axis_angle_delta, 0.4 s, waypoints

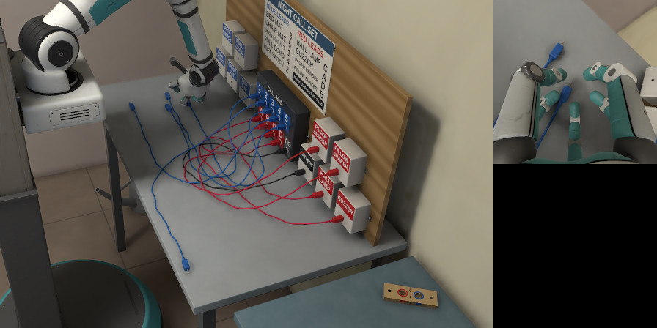R 534 323 52, 0 70 -71, 95 -23 -22, 49, tips 0 -33 147, 31 -10 147, 19 26 146, -19 27 147, -31 -11 147. Base. Camera -97 -1507 1201, 35 72 -60, 92 -40 5

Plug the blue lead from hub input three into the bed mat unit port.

position: 0.1 -0.2 -2.3; rotation: 0.49 -0.76 -0.42 0.3; gripper: 4.3; thumb: 0.0 0.5 0.0; index: -0.5 0.2 0.0; middle: -0.3 -0.3 0.0; ring: 0.3 -0.4 0.0; little: 0.5 0.2 0.0
base: 0.0 0.0 0.0
